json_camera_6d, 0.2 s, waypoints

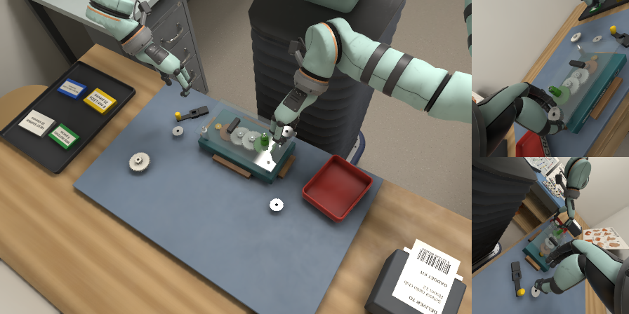R -132 -159 800, 10 49 86, 83 44 -35, 35, tips 13 16 105, 18 63 106, 3 63 106. L 107 -55 759, 11 50 86, 70 -66 29, 26, tips 12 -19 105, 19 -59 106, 3 -58 105. Base. Camera 1558, -10 -49 -86
{"right": {"position": [-0.132, -0.159, 0.800], "rotation": [0.549, -0.752, 0.365, 0.830, 0.438, -0.346], "gripper": 0.035, "thumb": [0.013, 0.016, 0.105], "index": [0.018, 0.063, 0.106], "middle": [0.003, 0.063, 0.106]}, "left": {"position": [0.107, -0.055, 0.759], "rotation": [-0.709, -0.567, 0.419, 0.696, -0.657, 0.290], "gripper": 0.026, "thumb": [0.012, -0.019, 0.105], "index": [0.019, -0.059, 0.106], "middle": [0.003, -0.058, 0.105]}, "base": [0.000, 0.000, 0.000]}

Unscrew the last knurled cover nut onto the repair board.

{"right": {"position": [-0.131, -0.159, 0.800], "rotation": [0.549, -0.752, 0.365, 0.830, 0.438, -0.345], "gripper": 0.035, "thumb": [0.013, 0.015, 0.105], "index": [0.018, 0.063, 0.106], "middle": [0.003, 0.063, 0.106]}, "left": {"position": [0.108, -0.055, 0.758], "rotation": [-0.316, -0.806, 0.501, 0.943, -0.325, 0.073], "gripper": 0.031, "thumb": [0.011, -0.017, 0.105], "index": [0.019, -0.061, 0.106], "middle": [0.003, -0.060, 0.105]}, "base": [0.000, 0.000, 0.001]}
